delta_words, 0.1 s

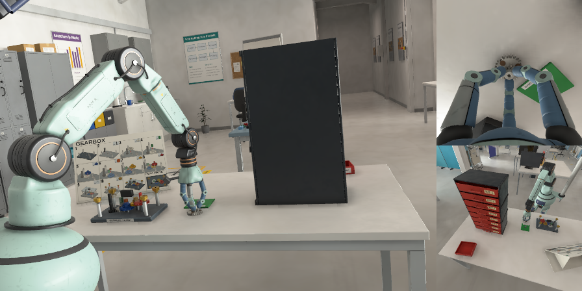R -140 442 1423, 0 100 0, 9 0 100, 14, tips 0 -15 146, 13 8 146, -13 7 146. Base. Camera 472, -2 16 99, 99 12 0

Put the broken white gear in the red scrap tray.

R up 9 ccw 1 close 14t500507497i491495496m510495496 B500500500
